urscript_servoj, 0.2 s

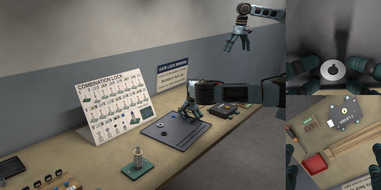R joints 146 32 -126 82 134 -98 -26, 471 -199 379, 0 0 -100, 45 90 0, 112, tips 19 -66 131, 19 66 131, -19 66 131, -19 -66 131. L joints 79 29 -97 79 -97 76 56, 524 128 -3, 0 0 -100, 100 7 0, 34, tips 18 25 109, 19 -25 109, -19 -25 109, -19 25 109. Torso joints 656. Base. Camera -143 1153 660, 66 -64 -39, -69 -72 2
servoj([2.5567, 0.5633, -2.1990, 1.4255, 2.3431, -1.7095, -0.4597]) # right
rq_move(0) # right
set_thumb([0.019, -0.066, 0.131]) # right
set_index([0.019, 0.066, 0.131]) # right
set_middle([-0.019, 0.066, 0.131]) # right
set_ring([-0.019, -0.066, 0.131]) # right
servoj([1.3811, 0.5024, -1.6912, 1.3850, -1.6993, 1.3313, 0.9778]) # left
rq_move(178) # left
set_thumb([0.018, 0.025, 0.109]) # left
set_index([0.019, -0.025, 0.109]) # left
set_middle([-0.019, -0.025, 0.109]) # left
set_ring([-0.019, 0.025, 0.109]) # left
set_torso([0.656])
set_base([0.000, 0.000, 0.0000])

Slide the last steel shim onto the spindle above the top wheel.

servoj([2.5556, 0.5620, -2.1990, 1.4225, 2.3432, -1.7105, -0.4611]) # right
servoj([1.3774, 0.5015, -1.6932, 1.3833, -1.7010, 1.3276, 0.9778]) # left
rq_move(200) # left
set_thumb([0.019, 0.020, 0.109]) # left
set_index([0.019, -0.020, 0.109]) # left
set_middle([-0.019, -0.021, 0.109]) # left
set_ring([-0.019, 0.020, 0.109]) # left
set_base([0.000, 0.000, -0.0002])
